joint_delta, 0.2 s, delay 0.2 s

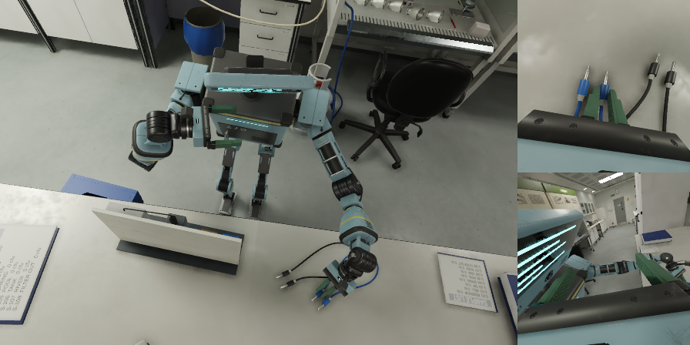R joints 105 16 -25 100 -57 71 -14, 381 -7 479, -32 94 -7, 95 32 -3, 110. L joints 82 39 -29 56 -107 77 -45, 694 400 18, 45 -42 -79, -68 -73 0, 16. Torso joints 420. Base. Camera 916 91 1123, -52 -1 -85, -17 98 10

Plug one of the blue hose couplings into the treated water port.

L533511497508503531521485
